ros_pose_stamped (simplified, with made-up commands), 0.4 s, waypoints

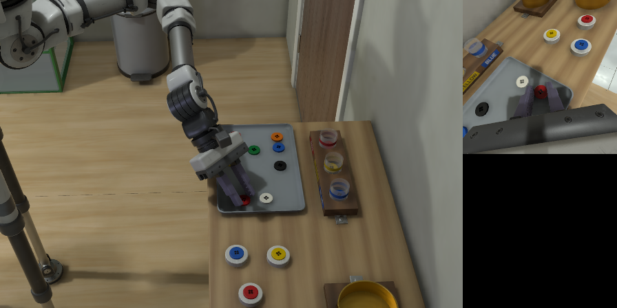R 583 -408 22, 27 -65 -71, -93 -38 0, 26. Base. Camera 238 -1142 975, 28 64 -72, 92 -40 0
pose: {position: {x: 0.5834, y: -0.4082, z: 0.0215}, orientation: {x: 0.767, y: -0.517, z: 0.316, w: 0.212}}
gripper: {position: 0.0264}
base: {forward: 0.0000, left: 0.0000, turn_left: 0.000}

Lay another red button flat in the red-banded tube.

pose: {position: {x: 0.6075, y: -0.4024, z: 0.0499}, orientation: {x: 0.776, y: -0.504, z: 0.320, w: 0.206}}
gripper: {position: 0.0215}
